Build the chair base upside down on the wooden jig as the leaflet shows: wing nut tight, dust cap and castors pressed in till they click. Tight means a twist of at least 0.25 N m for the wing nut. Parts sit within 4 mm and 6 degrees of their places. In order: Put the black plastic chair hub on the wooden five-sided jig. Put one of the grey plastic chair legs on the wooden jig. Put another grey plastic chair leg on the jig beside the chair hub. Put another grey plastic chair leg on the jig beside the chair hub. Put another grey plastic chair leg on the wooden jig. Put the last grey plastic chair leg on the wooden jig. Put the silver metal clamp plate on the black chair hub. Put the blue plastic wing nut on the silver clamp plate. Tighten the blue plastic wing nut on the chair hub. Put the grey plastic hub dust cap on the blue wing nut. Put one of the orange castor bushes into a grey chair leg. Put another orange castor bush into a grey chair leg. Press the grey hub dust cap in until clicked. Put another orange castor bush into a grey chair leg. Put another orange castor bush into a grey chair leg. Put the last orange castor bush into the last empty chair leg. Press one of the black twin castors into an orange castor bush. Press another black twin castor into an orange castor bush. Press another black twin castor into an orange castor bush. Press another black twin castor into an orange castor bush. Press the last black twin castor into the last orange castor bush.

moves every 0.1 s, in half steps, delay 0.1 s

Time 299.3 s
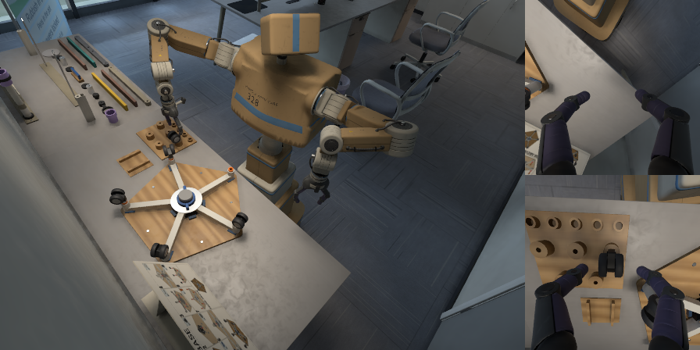C550 R413737516504600504570500428072t500456646i500544647e401645561 L563719405500600500600500499068t500542646i500458647e614635408

R501516503t500505500i500495500
R502528501t500505500i500495500
R502540501t500505500i500495500
R501538503t500505500i500495500e496530486
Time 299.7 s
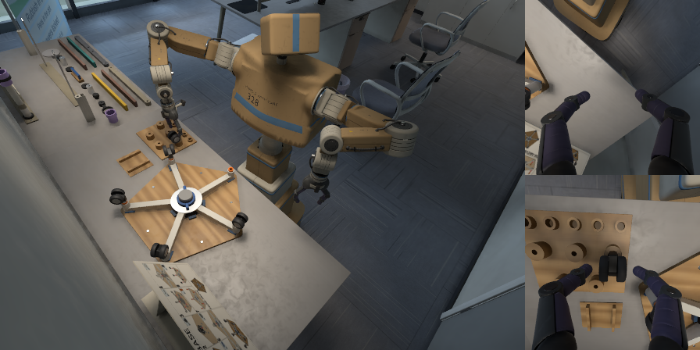C550 R412742517505600504570500428059t500462646i500538647e401647560 L563719405500600500600500499068t500542646i500458647e614635408

R502528501500500500500t500505500i500495500e496532495
R501514503t500505500i500495500e498522496 Le497496501
Rt500505500i500494500
Rt500506500i500494500
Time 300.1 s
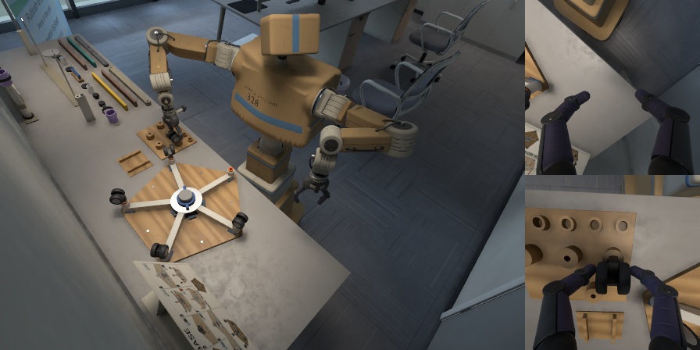C550 R412749517505600505570500428048t500468646i500533647e400653559 L563719405500600500600500499068t500542646i500458647e615635409

Rt500502500i500499500
R502498501t500514496i500479494
Rt500527489i500460482
R502494501t500537482i500448470
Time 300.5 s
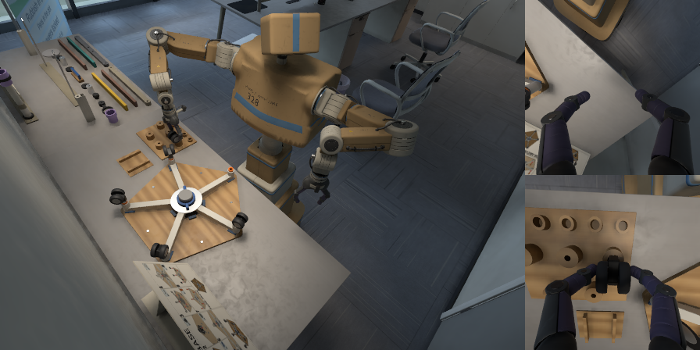C550 R412749517505600504570500428043t500471646i500531647e400653559 L563719405500600500600500499068t500542646i500458647e614635409

R502476501
R504456500500498500500t500536482i500448470
R513438494500486500500
R525428485498470499500
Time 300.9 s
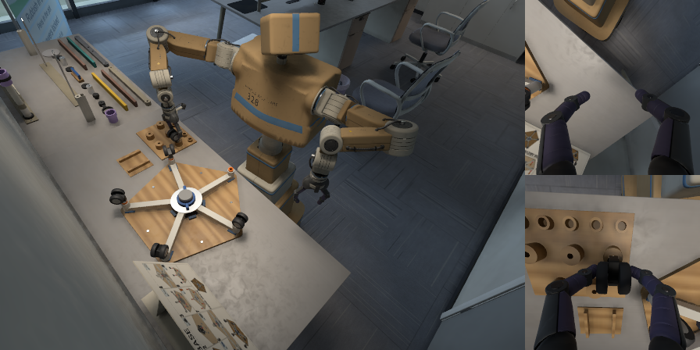C550 R412744517505600504570500429040t500473645i500530646e400651560 L563719405500600500600500499068t500542646i500458647e614635409

R545436471497446498500
R564452459497424498500e506458443
R571466454497414498500
R572476452497412498500
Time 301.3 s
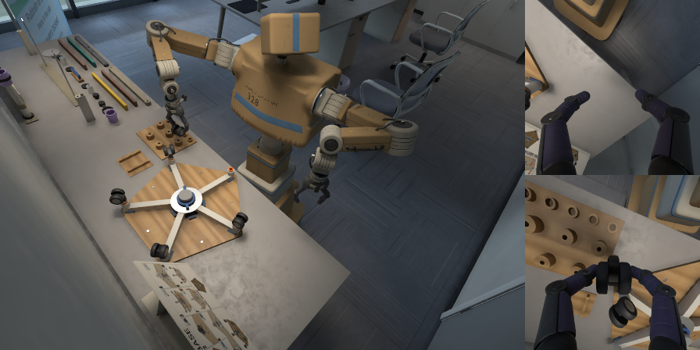C550 R421732510504600504592498461040t500474645i500530646e401643554 L563719405500600500600500499068t500542646i500458647e614635409

R574482453497410498500
R574486453495410497500
R574488453495410497500e531480416
R572490457497412498500e536480419
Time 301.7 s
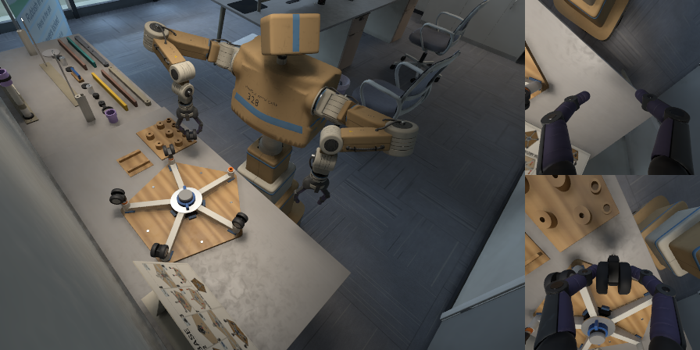C550 R437728499502600503596497528040t500474645i500530646e405638536 L563719405500600500600500499068t500542646i500458647e614635409

R574492453497410498500e542486418
R572494452497412498500e547492421
R571496454497412498500e551492426
R570498456497412498500e554494432
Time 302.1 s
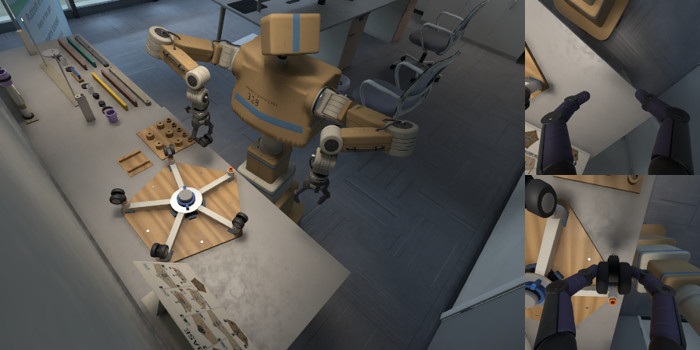C550 R453727489501600503557497582040t500474645i500530646e415634517 L563719405500600500600500499068t500542646i500458647e614635409

R570498456497412498500e558496437
R571498454497410498500e563496440
R570500456496412500500e567496446
R567502458496416500500
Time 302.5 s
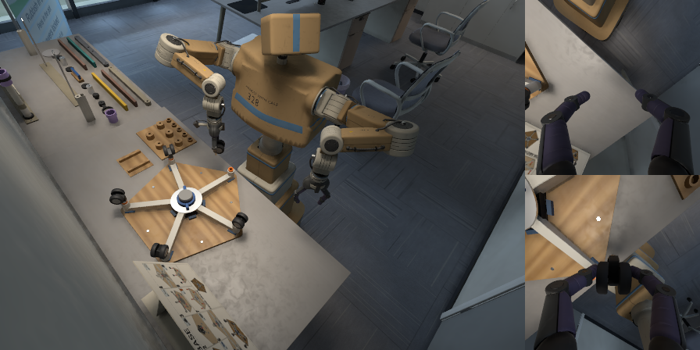C550 R469727478501600502492498600040t500474645i500530646e428632502 L563719405500600500600500499068t500542646i500458647e614635409

R559504463496426500500
R548506470498440499500
R536510479498456499500
R522512487498472499500
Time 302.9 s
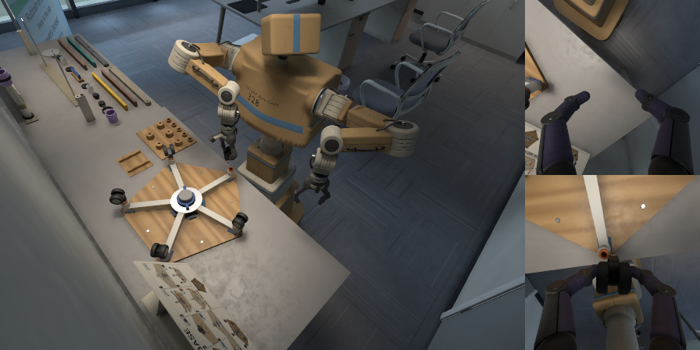C550 R482728469500600501440499580040t500474645i500530646e442633493 L563719405500600500600500499068t500542646i500458647e614635409

R509506496498486499500
hold
hold
hold
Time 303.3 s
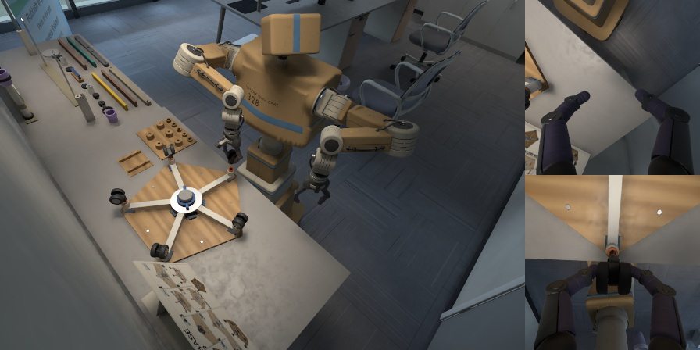C550 R485730467500600501430499571040t500474645i500530646e445634491 L563719405500600500600500499068t500542646i500458647e614635409

hold
hold
R500498504
R497498505
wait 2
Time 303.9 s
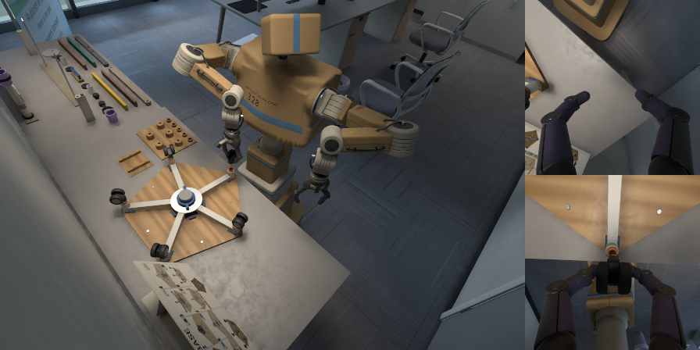C550 R485730467500600500430500571040t500474645i500530646e444634492 L563719405500600500600500499068t500542646i500458647e614635409

R501498503
hold
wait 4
R502502501499500502500
R503506499
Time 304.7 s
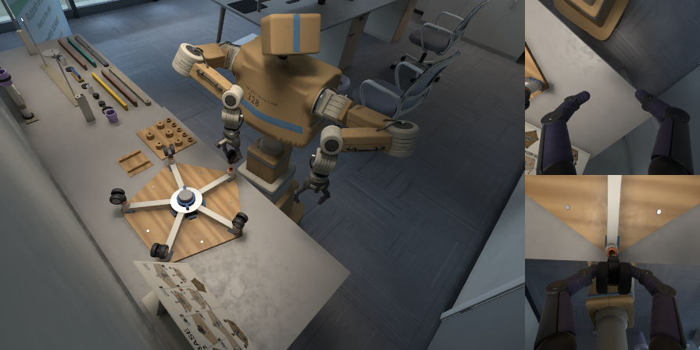C550 R485731467500600501430500571040t500474645i500530646e444634492 L563719405500600500600500499068t500542646i500458647e614635409

R503510499
R502514501
R501520503
R498524503
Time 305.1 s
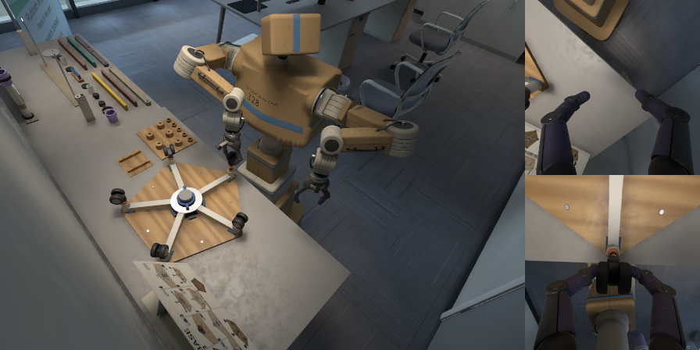C550 R485733466499600500430499571040t500474645i500530646e446636490 L563719405500600500600500499068t500542646i500458647e614635409

R498524503
R501518503
R501518503
R498516503
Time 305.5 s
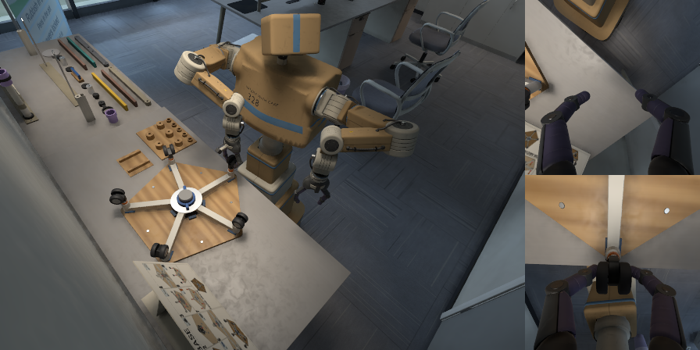C550 R485738466499600500430499571040t500474645i500530646e446640489 L563719405500600500600500499068t500542646i500458647e614635409

R498516503t500534484
R498522503
hold
R499516506
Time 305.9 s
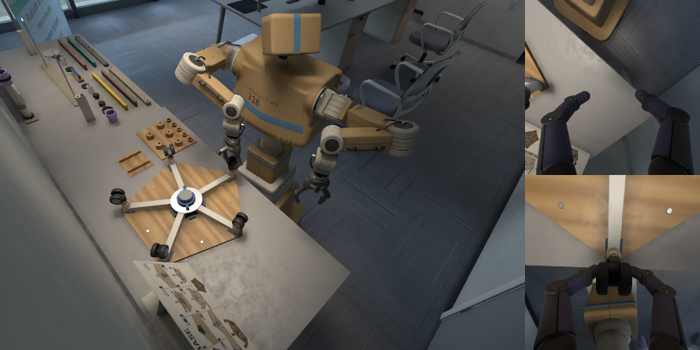C550 R486740466499600500430499571040t500474644i500530646e446641488 L564719405500600500600500499068t500542646i500458647e614635409

R499506506
R498494503
R500492504
R500490504t500535483i500448471
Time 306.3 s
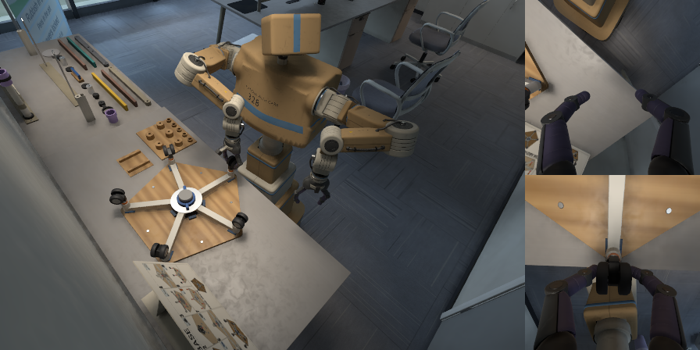C550 R485740466499600500430499571040t500474645i500530646e446641489 L563719405500600500600500499068t500542646i500458647e614635408

R500490504
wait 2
R501496503t500519494i500470490
R500498504t500499500i500499500
R500498504t500498500i500502500
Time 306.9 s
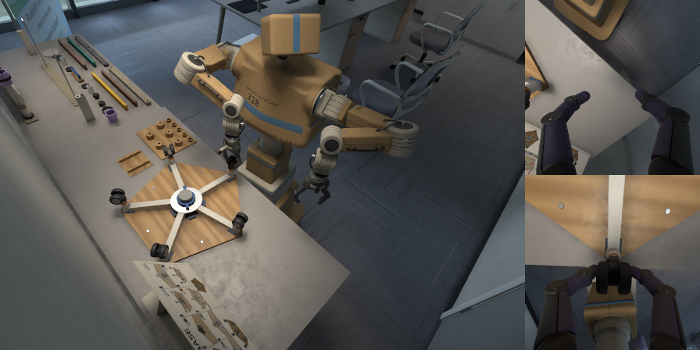C550 R485739466499600500430499571040t500473645i500530646e446640489 L563719405500600500600500499068t500542646i500458647e614635409

Rt500496500i500504500
Rt500490500i500510500
Rt500485500i500512500
Rt500489501i500508500
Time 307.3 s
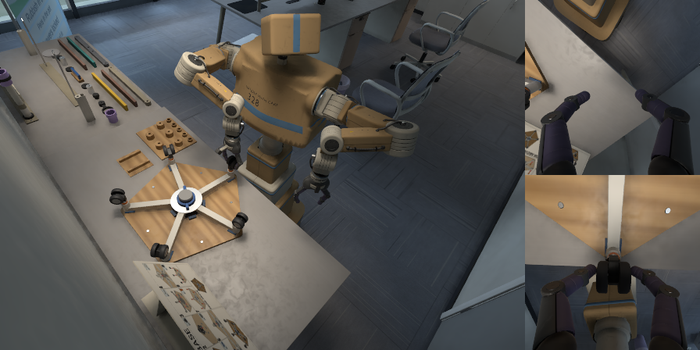C550 R485739466499600500430499571055t500465645i500536647e446640489 L563719405500600500600500499068t500542646i500458647e614635409

R499490502t500495501
R501472503
R497448505
R493422508e495442525
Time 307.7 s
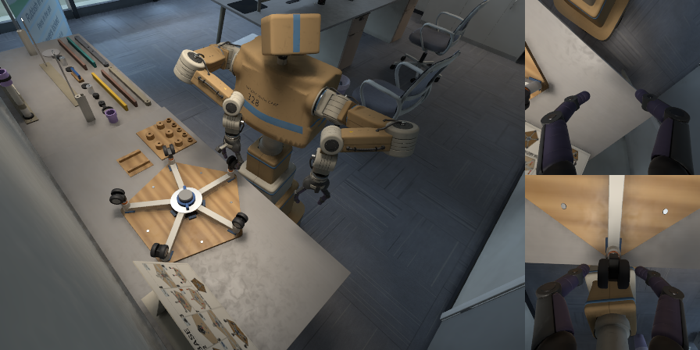C550 R485735466499600500430499571069t500457646i500542646e446639489 L563719405500600500600500499068t500542646i500458647e614635409

R483406513
R468396523
R449406535
R430432547
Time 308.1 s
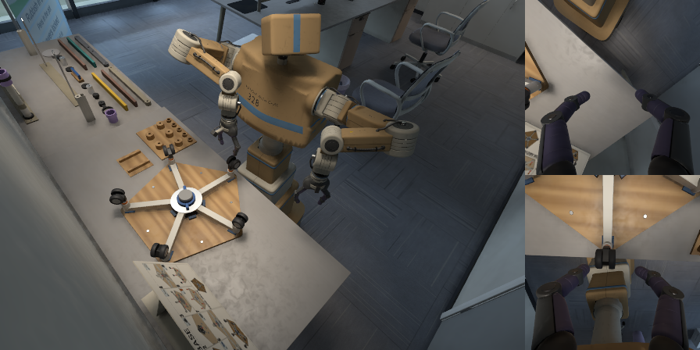C550 R480715470499600499430500571068t500457646i500542646e441625498 L563719405500600500600500499068t500542646i500458647e614635409

R420460553
R425486549
R444506539
R467516525
